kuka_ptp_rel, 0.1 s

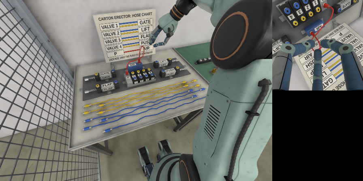R joints 21 15 69 34 79 -64, 547 -65 273, 29 41 -87, 71 52 48, 15, tips 0 -15 147, 13 8 147, -13 8 146. Torso joints 161. Base. Head -17 53. Camera 52 188 553, 58 -18 -80, -29 -96 0

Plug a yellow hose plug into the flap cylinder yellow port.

PTP_REL {A1 0.46, A2 -3.21, A3 3.71, A4 0.95, A5 0.79, A6 4.87}
GRIP(14.9)
